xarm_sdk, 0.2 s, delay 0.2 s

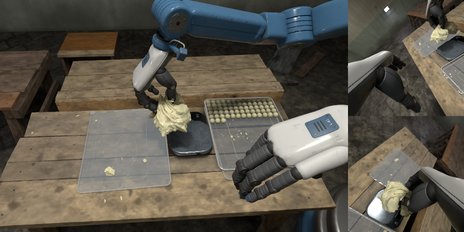R 825 -332 162, -39 -3 -92, 92 5 -39, 10, tips 23 57 173, 30 87 177, 6 90 177, -18 108 173, -39 89 155. L 602 -19 237, 0 0 -100, -100 0 0, 136, tips 21 16 175, 30 -149 177, 6 -149 178, -18 -150 173, -40 -147 146. Camera 842 261 694, -5 -71 -70, -100 6 1
right.set_servo_cartesian([825.0, -332.1, 161.9, -156.9, 0.6, 93.5])
right.set_gripper_position(64)
right.move_thumb(22.8, 57.0, 172.5)
right.move_index(30.1, 86.7, 176.5)
right.move_middle(6.2, 90.4, 177.3)
right.move_ring(-17.6, 108.2, 172.6)
right.move_little(-39.4, 89.1, 155.1)
left.set_servo_cartesian([601.9, -19.1, 237.3, 179.8, 0.1, -89.9])
left.set_gripper_position(850)
left.move_thumb(21.5, 15.6, 175.2)
left.move_index(29.9, -148.6, 176.9)
left.move_middle(5.7, -149.1, 177.9)
left.move_ring(-17.7, -149.9, 172.6)
left.move_little(-39.8, -147.1, 145.8)

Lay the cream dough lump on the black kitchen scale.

right.set_servo_cartesian([747.3, -311.8, 127.0, -164.4, 0.2, 93.9])
right.set_gripper_position(0)
right.move_thumb(24.8, 76.2, 164.6)
right.move_index(29.4, 71.4, 171.9)
right.move_middle(5.8, 80.8, 174.4)
right.move_ring(-17.5, 102.8, 172.3)
right.move_little(-39.4, 87.6, 155.1)
left.set_servo_cartesian([601.3, -19.0, 237.6, 179.9, 0.1, -89.9])
